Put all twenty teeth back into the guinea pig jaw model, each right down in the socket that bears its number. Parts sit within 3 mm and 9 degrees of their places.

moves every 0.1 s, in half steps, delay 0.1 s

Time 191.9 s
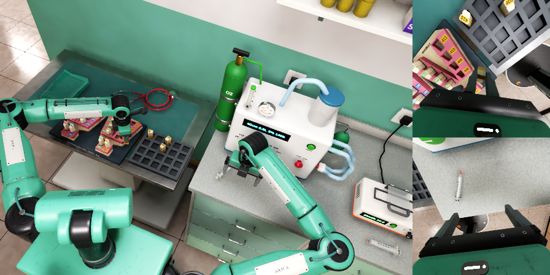C555 R560753386500600499593500464110e612713310 L443788448501600500535500406020e355724419

L464500532500418500500e487494493
L464498532502420500500
L467498529502426500500
L471500525500436500500
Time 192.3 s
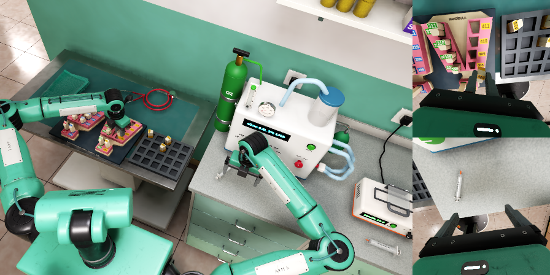C555 R560753386500600499593500464110e612713310 L434788456500600501586500450020e350724416

L478506518500452500500
L487512511500470500500
L494514503500484500500
L498512500
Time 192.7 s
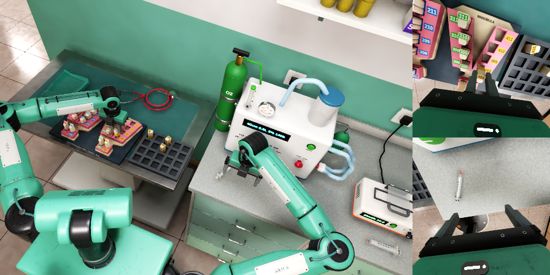C555 R560753386500600499593500464110e612713310 L431791459500600500597500474020e349726415

L498508500
hold
L500500498
hold
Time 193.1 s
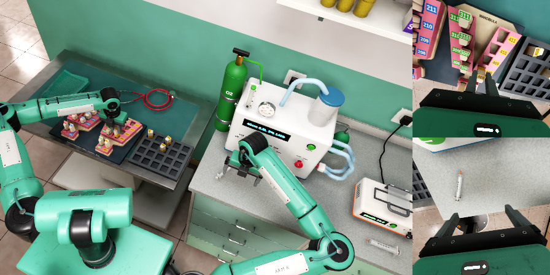C555 R560753386500600499593500464110e612713310 L431792460500600500597500474020e349726415

L500498498
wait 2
L500500498
L500504496500500502500
L498508496
L498508496e504500502
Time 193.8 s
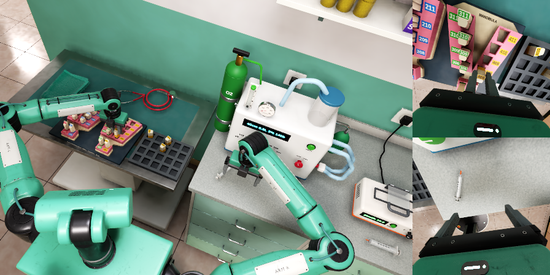C555 R560753386500600499593500464110e612713310 L431793459500600500597500474020e350726416

L500508498e504500502
L500508498e506498503
L500508498e504504502
L500510498e504506502
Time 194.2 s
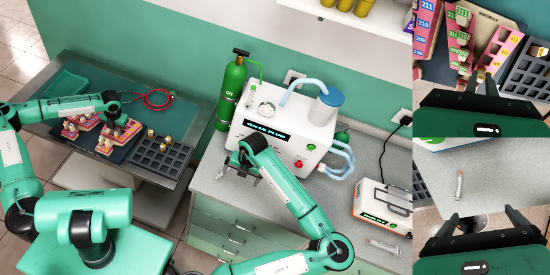C555 R560753386500600499593500464110e612713310 L431795459500600500597500474020e350726416

L500510500
L500514498
L500514498
L500512498
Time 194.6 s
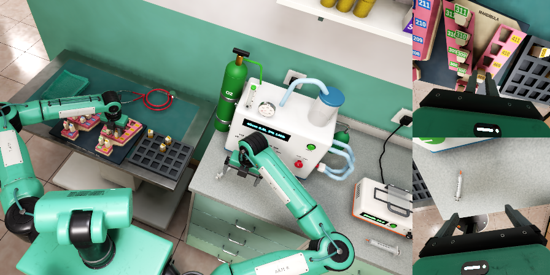C555 R560753386500600499593500464110e612713310 L431797459499600500597501474020e350727416

L500512498
L500512498
L498512498
hold
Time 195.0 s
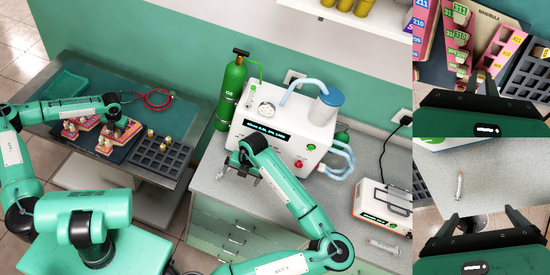C555 R560753386500600499593500464110e612713311 L431798459500600500597500474020e350728416

hold
hold
L500512500500500500513
L500510500
L500506498
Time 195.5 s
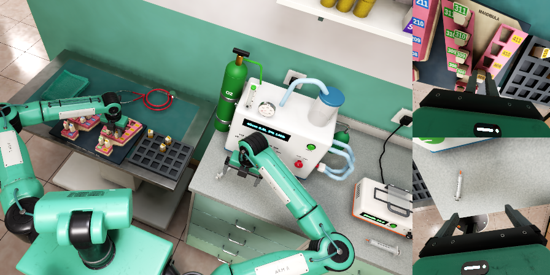C555 R560753386500600499593500464110e612713311 L431799459500600500597500474033e350728416

L500492498
L498482498500500500500
L498476498
L500468498
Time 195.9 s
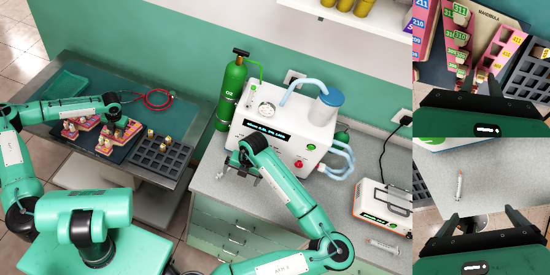C555 R560753386500600499593500464110e612713310 L431797459500600500597500474033e350727416

L504464496
L519474496500502500500
L537488492500504500500
L564496487500508500500e553496528
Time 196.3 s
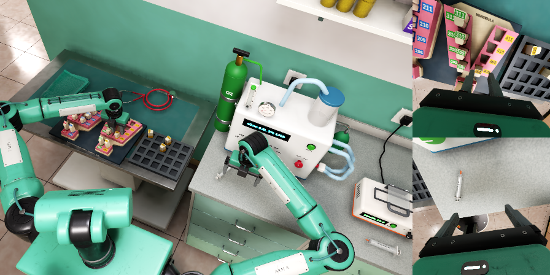C555 R560753386500600499593500464110e612713310 L435792458500600500596500473033e353726417

L588498483500510500500e571492534
L609498479500512500500
L621498475500514500500
L625498475500514498500
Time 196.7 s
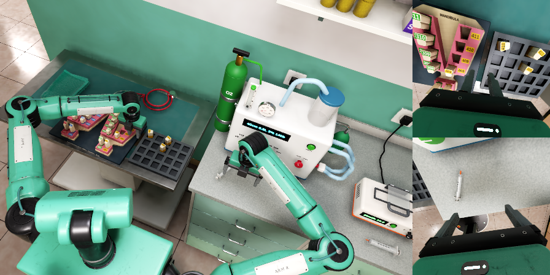C555 R560753386500600499593500464110e612713310 L454792455499600500594500465033e365725423

L619502477500514498500e608502526
L599508480502512498500
L576514484502510498500
L545518489
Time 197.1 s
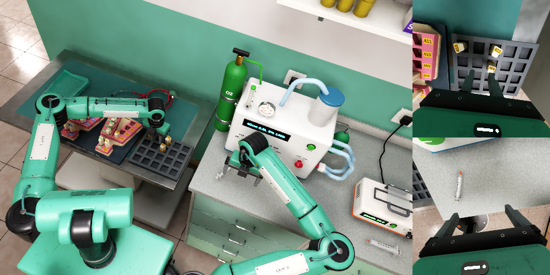C555 R561753386500600499593500464110e612713310 L480793450500600500590500456033e390726429

L521518494500502500500
L506514497
L500508500
hold
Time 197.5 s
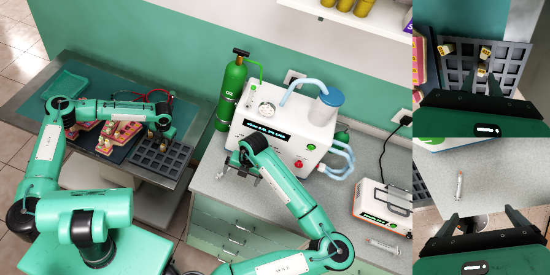C555 R560753386500600499593500464110e612713310 L484797450500600500589500455033e394728429

hold
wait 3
L496500498
hold
hold
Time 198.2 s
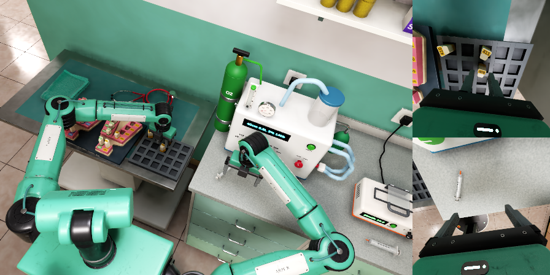C555 R561753386500600499593500464110e612713310 L483797450500600500589500455033e394728429

L498498500
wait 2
L500504500
L502510500
L502520500
L500528498
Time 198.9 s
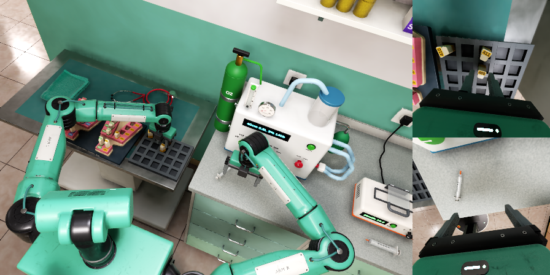C555 R561753386500600499593500464110e612713310 L484798450500600500589500455033e394729429

L498524498
L498512498
L498504498
hold
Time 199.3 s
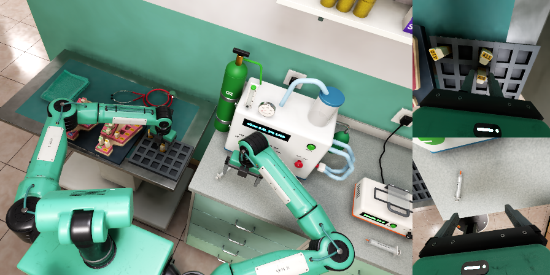C555 R561753386500600499593500464110e612713310 L484803450500600500589500455033e395732429

hold
L500498500500500498485
hold
hold
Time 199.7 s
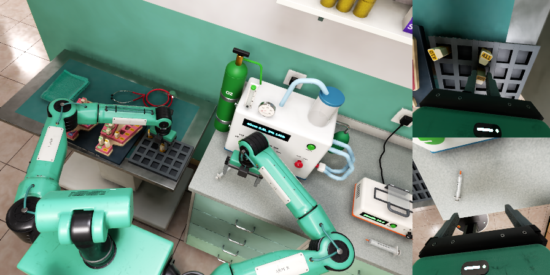C555 R561753386500600499593500464110e612713310 L484804450500600500589500455022e395732429

hold
L498498498500500500495
L498490498
L496478500e500488500
L492454501500498500500e498474502
L483436504e486464499
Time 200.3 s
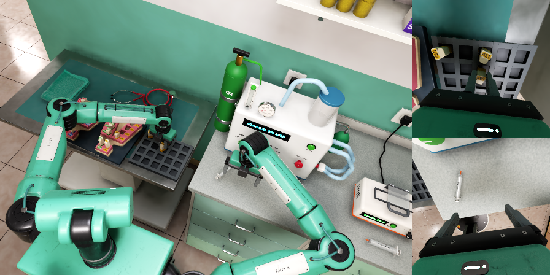C555 R561753386500600499593500464110e612713310 L484800450501600500589499455022e394731429

L461438510500496500500
L438450519500492500500
L412472529500490500500
L396490535498488500500
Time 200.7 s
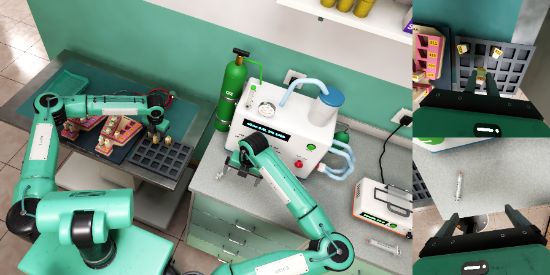C555 R561753386500600499593500464110e612713310 L474789454501600500591500459022e386724428

L385498538498486502500e414502479
L383498538500486502500e418494475
L392498535502486500500
L406500528500488500500
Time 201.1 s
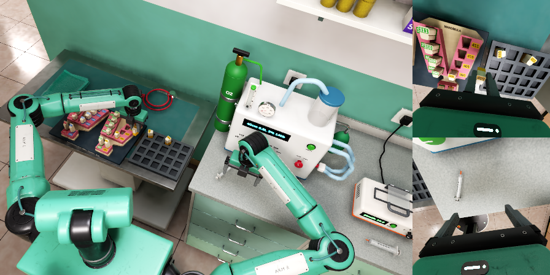C555 R560753386500600499593500464110e612713310 L446788463501600500595499470022e363724422

L431504521500492502500
L456512513500496502500
L479514506
L492512501
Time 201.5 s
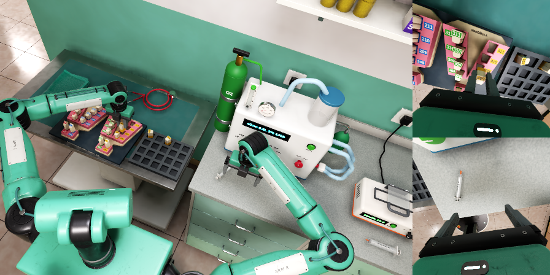C555 R560753386500600499593500464110e612713310 L436790467500600500597500474022e357725419

L498508500
L500504498
L500502498
hold
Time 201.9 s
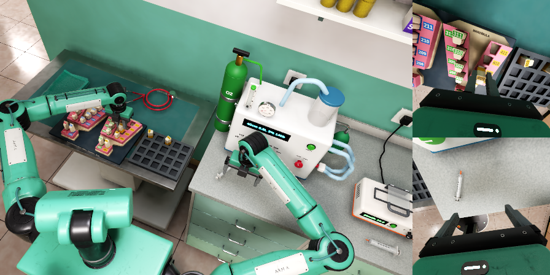C555 R560753386500600499593500464110e612713310 L435792467500600500596500474022e356726419

L500498498
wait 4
L502498498
hold
hold
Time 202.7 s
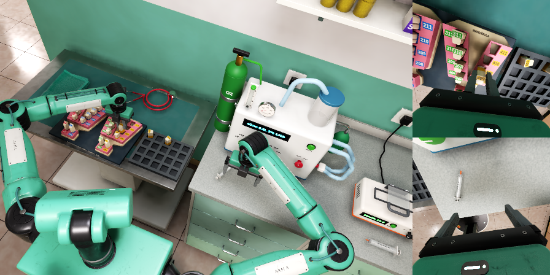C555 R560753386500600499593500464110e612713310 L436792467500600500596500474022e357726419

hold
L498500498
L500504496500502500500
L502508496
L502510498
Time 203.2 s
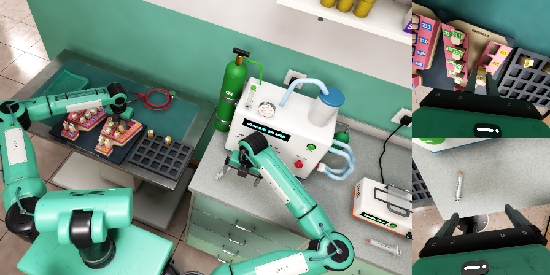C555 R560753386500600499593500464110e612713310 L436793467500600500596500473022e357727419

L500510500
L498510498
L498512498
L500516498
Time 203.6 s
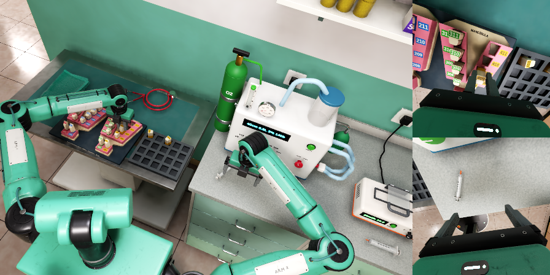C555 R560753386500600499593500464110e612713310 L436795467500600500596500473022e357727419

L500514498e508502503
L500514498e506500503
L500512498
L500514498
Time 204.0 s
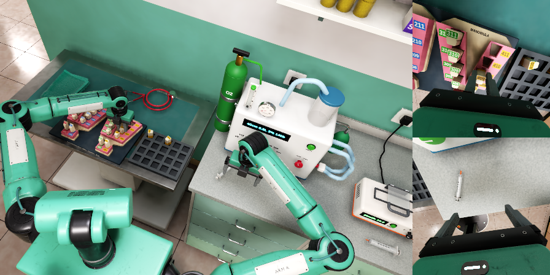C555 R560753386500600499593500464110e612713310 L436798467500600500596500473022e357728420

L500512498
hold
hold
L500510498500502500512
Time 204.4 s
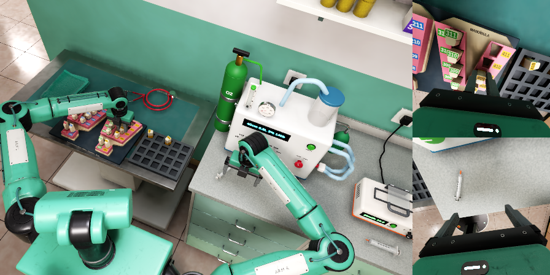C555 R560753386500600499593500464110e612713311 L436798467500600500596500473022e357728420

L500508498
L500504498500500500500
L500492498
L498484496
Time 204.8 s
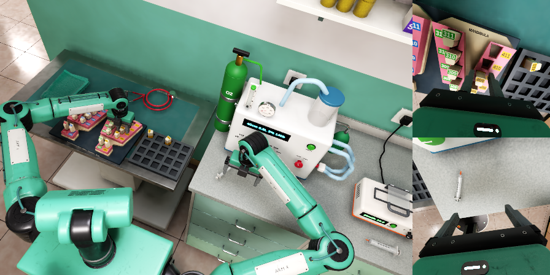C555 R560753386500600499593500464110e612713310 L436799467500600500596500472034e358728420

L498476498
L500468500500498500500
L504464500500494500500
L510474499500484500500
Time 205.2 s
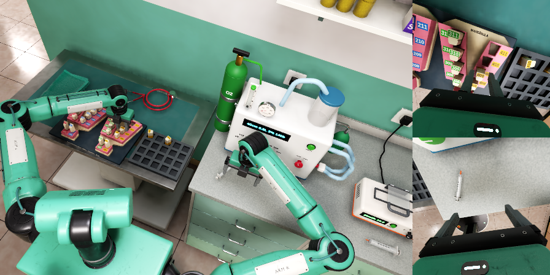C555 R560753386500600499593500464110e612713310 L436793467500600500597500474034e357726420

L518488498500472500500
L530496499500452500500
L542498500500436500500e538496516
L550500501500424500500e548492519
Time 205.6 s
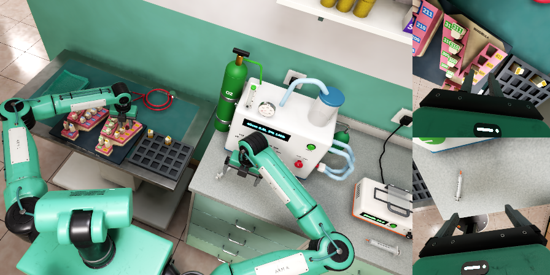C555 R560753386500600499593500464110e612713310 L442792467500600500600500502034e360726421

L554498502502420500500
L554498502502416500500
L554498502500414500500
L554498502500416500500e555502516
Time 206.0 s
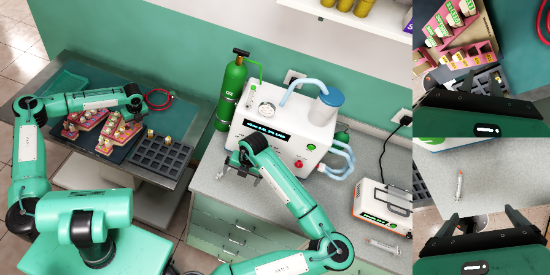C555 R560753386500600499593500464110e612713310 L455792468500600500575500566034e373725425

L552500502502418500500e553500514
L544508501502430500500e547504511
L534516500500444500500e539510508
L524518501500462500500e530508505
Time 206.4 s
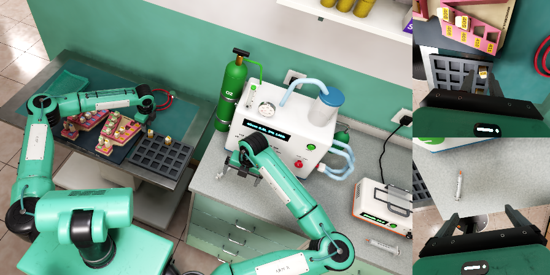C555 R561753386500600499593500464110e612713310 L464793468500600500536500593034e380725427

L512518499500478500500
L504512498
L500508498
L498502498
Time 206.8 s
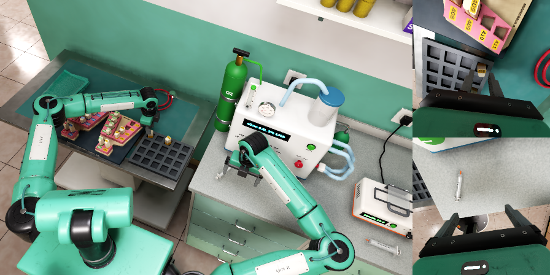C555 R560753386500600499593500464110e612713310 L467797469500600500521500598034e384727428

hold
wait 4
L496498500
hold
hold
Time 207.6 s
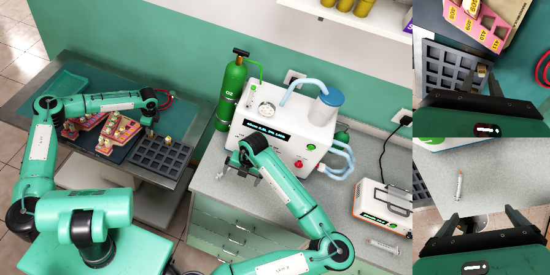C555 R560753386500600499593500464110e612713310 L467797469500600500522500598034e384727428

hold
L498504498502498500500
L496512500
L494522499
L496528500
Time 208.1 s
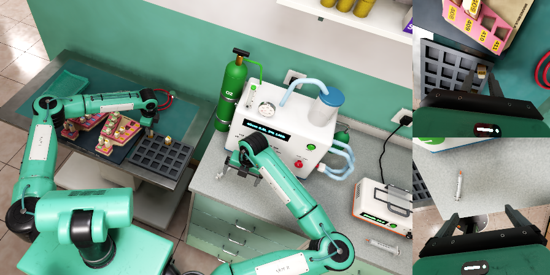C555 R560753386500600499593500464110e612713310 L467798469500600501521500598034e384728428

L498524498
L500514498
hold
hold
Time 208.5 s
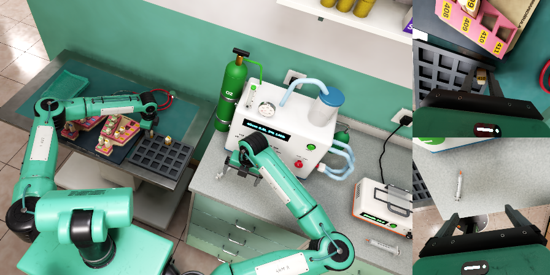C555 R560753386500600499593500464110e612713310 L466804469500600500521500598034e384730428

hold
L498498500500500498485
hold
L498500498500500500500
hold
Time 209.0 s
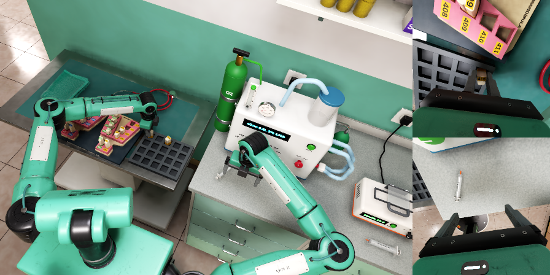C555 R560753386500600499593500464110e612713310 L466804469501600501521499598023e384731428

L498494498
L498484498500502500495
L496462500500508500500
L490438501500518500500
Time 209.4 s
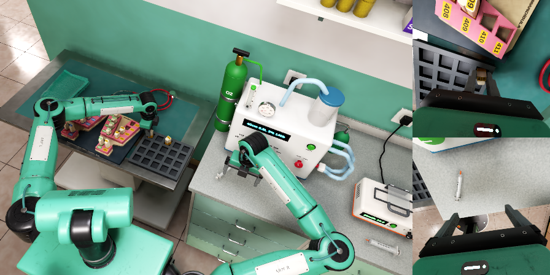C555 R560753386500600499593500464110e612713310 L466802469500600500521499598023e384730428

L484432502500534500500e486468497
L474446501500552500500e482476496
L465466504500568500500e475486493
L461486506498578500500e473500493
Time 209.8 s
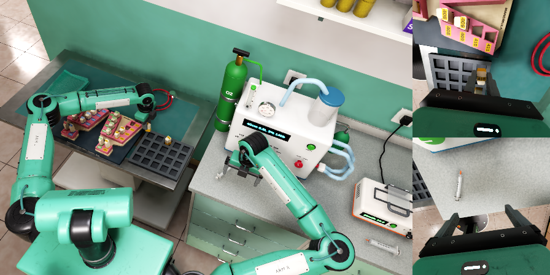C555 R561753386500600499593500464110e612713310 L462789469500600501552499586023e378724427

L459494508498584500500e473506493
L457498505500588500500e473504493
L457500505500588500500e471502491
L459498506500586500500e473502491
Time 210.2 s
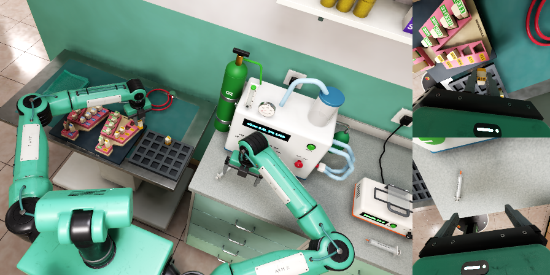C555 R560753386500600499593500464110e612713310 L454788471500600500589500545023e373724425

L459498506500586500500e479504494
L459498506500584500500e475506491
L463502504500576500500e477506491
L470506503500562500500e485508494
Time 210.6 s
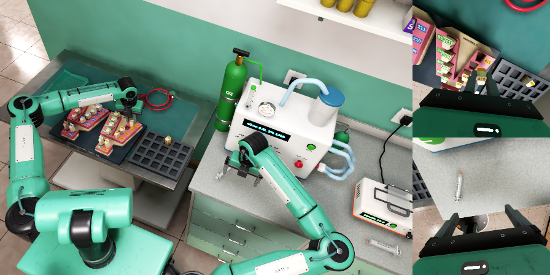C555 R560753386500600499593500464110e612713310 L444788473501600500597500475023e365725423

L480510502500544500500e492508497
L488514501500526500500e498508500
L494512499502512500500
L498510498
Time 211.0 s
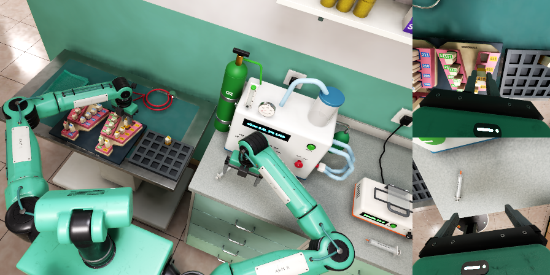C555 R560753386500600499593500464110e612713310 L440791473500600500586499449023e363726422

L500504498
L500500498500500500500
hold
hold
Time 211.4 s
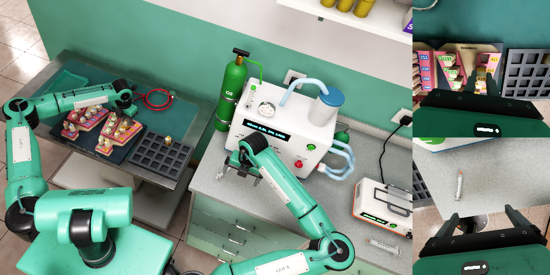C555 R560753386500600499593500464110e612713310 L440792473500600500585500447023e363726422

hold
L500502500498498500500
L502506502496496500500
L502508502498496500500
L500508500
L500508498
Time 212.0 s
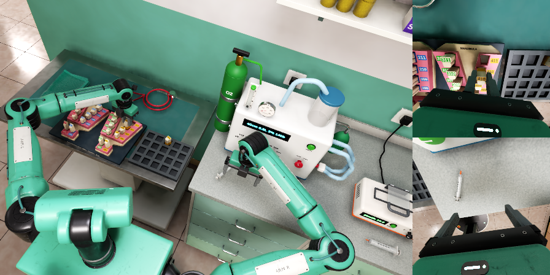C555 R560753386500600499593500464110e612713310 L440794474500600499586499449023e364727423

L500510498
L500512498
L500514498
L500514498
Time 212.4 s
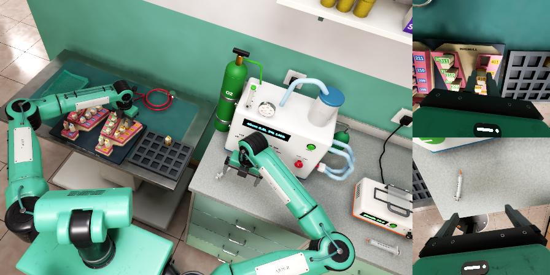C555 R560753386500600499593500464110e612713310 L440796474500600499586499449023e364728423

L500514498
L498514498
L498514498
L500512498
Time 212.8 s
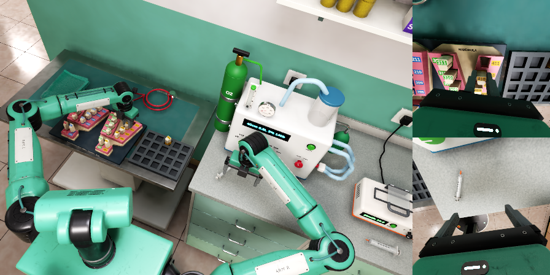C555 R560753386500600499593500464110e612713310 L440798474500600499586499449023e364729423

hold
hold
L500510498498500500511
L498508498
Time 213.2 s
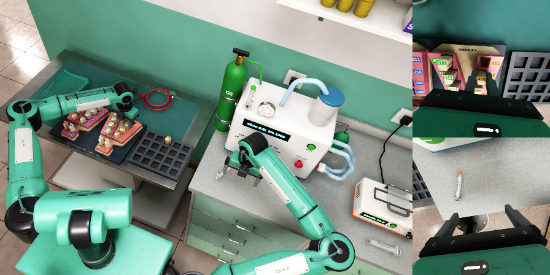C555 R560753386500600499593500464110e612713311 L440798474500600499586499449023e364729423

L500502500
L498490498
L498482496
L500478498
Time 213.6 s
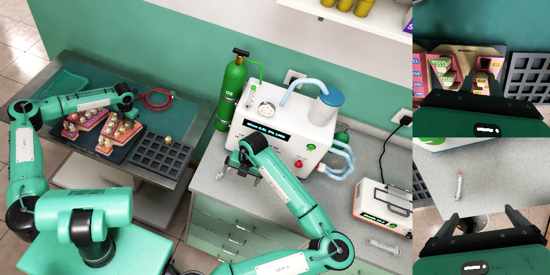C555 R560753386500600499593500464110e612713310 L440799474500600498586499449034e364729423

L502468498
L504462498
L515472494e512486503
L532488487500502500500e525488509
